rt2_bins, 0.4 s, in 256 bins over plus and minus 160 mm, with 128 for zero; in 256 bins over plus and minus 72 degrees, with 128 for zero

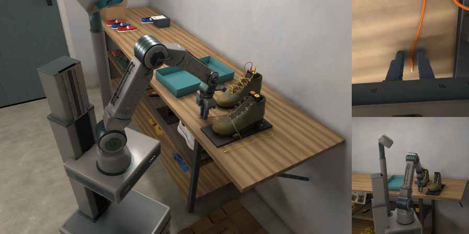R 304 408 12, 0 0 -100, 79 -61 0, 22. Base. Camera 645 -578 820, -35 70 -62, 88 48 4

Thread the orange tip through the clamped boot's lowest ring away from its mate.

0 128 128 129 128 128 128 255 128 128 128
